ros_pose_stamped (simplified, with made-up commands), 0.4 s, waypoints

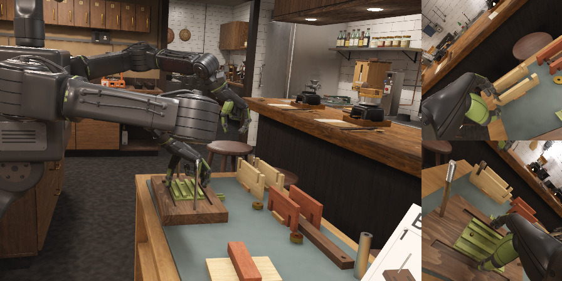R 417 5 69, 1 0 -100, 100 -3 1, 88, tips 15 -5 125, 24 99 126, 6 99 125, -10 41 64, -22 40 57. L 596 120 204, 0 0 -100, -100 0 0, 36, tips 15 -21 124, 24 -73 126, 6 -73 125, -10 -40 66, -21 -39 59. Base. Camera 179 -949 422, 29 93 -22, 96 -29 7
right_pose: {position: {x: 0.4171, y: 0.0055, z: 0.0689}, orientation: {x: 0.718, y: 0.696, z: 0.001, w: 0.003}}
right_gripper: {position: 0.0883}
right_thumb: {thumb_x: 0.0153, thumb_y: -0.0046, thumb_z: 0.1246}
right_index: {index_x: 0.0240, index_y: 0.0987, index_z: 0.1256}
right_middle: {middle_x: 0.0061, middle_y: 0.0988, middle_z: 0.1252}
right_ring: {ring_x: -0.0100, ring_y: 0.0406, ring_z: 0.0637}
right_little: {little_x: -0.0220, little_y: 0.0399, little_z: 0.0573}
left_pose: {position: {x: 0.5959, y: 0.1201, z: 0.2038}, orientation: {x: 0.705, y: -0.709, z: 0.000, w: 0.000}}
left_gripper: {position: 0.0362}
left_thumb: {thumb_x: 0.0153, thumb_y: -0.0215, thumb_z: 0.1239}
left_index: {index_x: 0.0237, index_y: -0.0726, index_z: 0.1256}
left_middle: {middle_x: 0.0060, middle_y: -0.0727, middle_z: 0.1251}
left_ring: {ring_x: -0.0098, ring_y: -0.0399, ring_z: 0.0658}
left_little: {little_x: -0.0212, little_y: -0.0395, little_z: 0.0591}
base: {forward: 0.0000, left: 0.0000, turn_left: 0.000}

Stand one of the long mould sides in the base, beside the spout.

right_pose: {position: {x: 0.4169, y: 0.0062, z: 0.0990}, orientation: {x: 0.718, y: 0.696, z: 0.001, w: 0.003}}
right_gripper: {position: 0.0885}
right_thumb: {thumb_x: 0.0152, thumb_y: -0.0046, thumb_z: 0.1245}
right_index: {index_x: 0.0239, index_y: 0.0991, index_z: 0.1255}
right_middle: {middle_x: 0.0058, middle_y: 0.0987, middle_z: 0.1252}
right_ring: {ring_x: -0.0100, ring_y: 0.0408, ring_z: 0.0648}
right_little: {little_x: -0.0217, little_y: 0.0399, little_z: 0.0578}
left_pose: {position: {x: 0.5959, y: 0.1200, z: 0.2038}, orientation: {x: 0.705, y: -0.709, z: 0.000, w: -0.001}}
left_gripper: {position: 0.0358}
left_thumb: {thumb_x: 0.0155, thumb_y: -0.0213, thumb_z: 0.1239}
left_index: {index_x: 0.0237, index_y: -0.0726, index_z: 0.1257}
left_ring: {ring_x: -0.0098, ring_y: -0.0398, ring_z: 0.0657}
left_little: {little_x: -0.0218, little_y: -0.0396, little_z: 0.0586}
